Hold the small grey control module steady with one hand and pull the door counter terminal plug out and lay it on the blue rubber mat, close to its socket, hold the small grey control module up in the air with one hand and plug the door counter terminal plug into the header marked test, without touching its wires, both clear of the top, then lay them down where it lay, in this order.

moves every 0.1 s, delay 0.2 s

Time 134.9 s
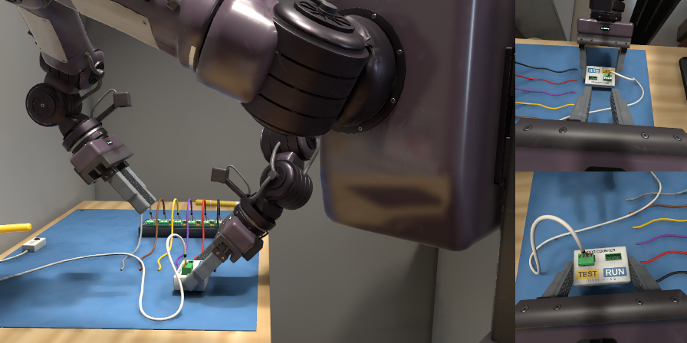C510 R475580441430571505505499600075e549503507 L457550442565576496494500400028e445467376

R501501500
hold
hold
R501501500501500499517 L501500500
hold
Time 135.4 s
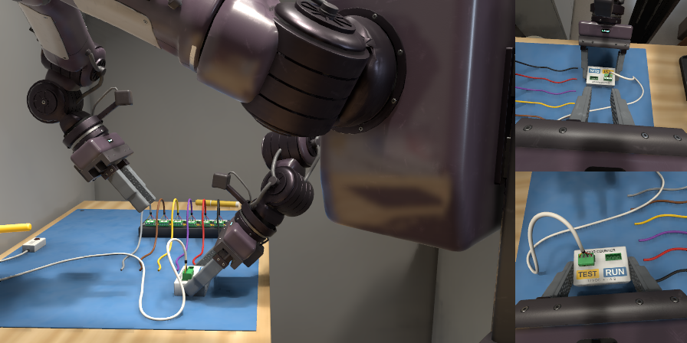C510 R475581441430571504505499600075e549503507 L457549442565576496494500400028e445467376

hold
hold
R501501500500500500500
hold
R503496500
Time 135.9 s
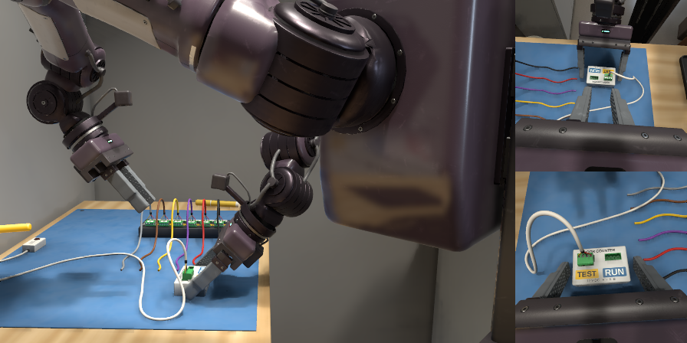C510 R475582441430571504505499600092e549504507 L457550442565576496494500400028e445467377

R505492500
R509486499
R513479499
R515473500500500498500e503489502
R517469500500500495500e498484500
